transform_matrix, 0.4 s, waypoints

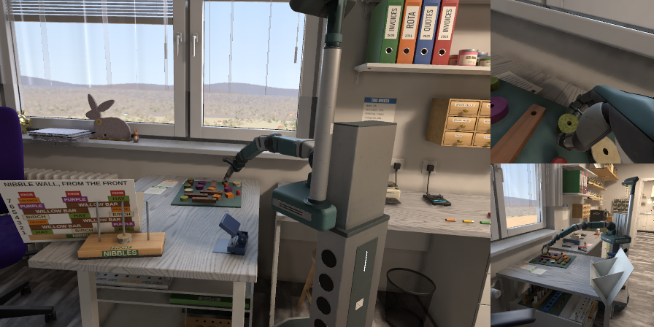R 872 -119 782, 29 33 -90, 76 -65 0, 36, tips 15 19 124, 24 69 125, 6 71 125. Base. Camera -657 959 1341, 76 -61 -23, -62 -78 4
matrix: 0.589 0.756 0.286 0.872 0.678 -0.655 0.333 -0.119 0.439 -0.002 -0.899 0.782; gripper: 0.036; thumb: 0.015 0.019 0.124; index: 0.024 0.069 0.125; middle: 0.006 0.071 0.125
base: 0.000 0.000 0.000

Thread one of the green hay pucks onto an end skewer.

matrix: 0.586 0.758 0.286 0.868 0.681 -0.652 0.334 -0.114 0.440 -0.001 -0.898 0.842; gripper: 0.019; thumb: 0.016 0.033 0.122; index: 0.023 0.064 0.124; middle: 0.006 0.064 0.123
